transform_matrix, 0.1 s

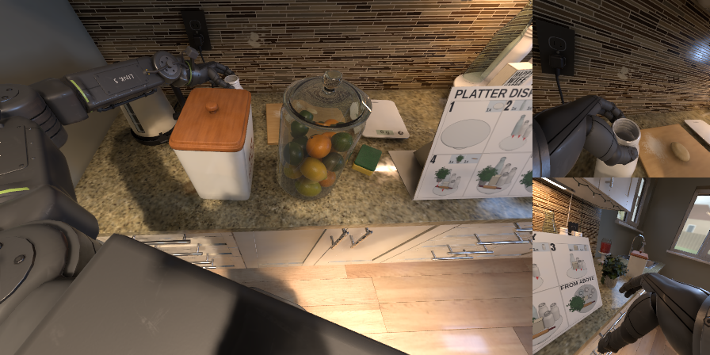R 497 -584 205, 51 17 -84, 63 -74 23, 74, tips 12 -4 105, 20 82 105, 5 83 105, -8 34 55, -18 32 50. L 652 332 173, 29 -77 -57, -93 -35 0, 38, tips 13 -13 104, 20 -62 105, 5 -64 105, -9 -35 47, -18 -35 43. Base. Head 20 55. Camera 121 25 529, 53 19 -82, 34 -94 0
right matrix: 0.588 0.629 0.508 0.497 0.649 -0.742 0.168 -0.584 0.483 0.231 -0.845 0.205; gripper: 0.074; thumb: 0.012 -0.004 0.105; index: 0.020 0.082 0.105; middle: 0.005 0.083 0.105; ring: -0.008 0.034 0.055; little: -0.018 0.032 0.050
left matrix: 0.204 -0.935 0.290 0.652 -0.536 -0.355 -0.766 0.332 0.820 0.001 -0.573 0.173; gripper: 0.038; thumb: 0.013 -0.013 0.104; index: 0.020 -0.062 0.105; middle: 0.005 -0.064 0.105; ring: -0.009 -0.035 0.047; little: -0.018 -0.035 0.043
base: 0.000 0.000 0.000
head: 0.349 0.967

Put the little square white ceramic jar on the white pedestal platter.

right matrix: 0.588 0.629 0.508 0.496 0.649 -0.742 0.168 -0.585 0.483 0.231 -0.844 0.205; index: 0.019 0.082 0.105; little: -0.018 0.033 0.050
left matrix: 0.207 -0.934 0.292 0.639 -0.535 -0.358 -0.765 0.319 0.819 0.002 -0.574 0.219; gripper: 0.023; thumb: 0.014 -0.034 0.100; index: 0.019 -0.053 0.103; middle: 0.004 -0.051 0.101; ring: -0.009 -0.036 0.047; little: -0.018 -0.036 0.043
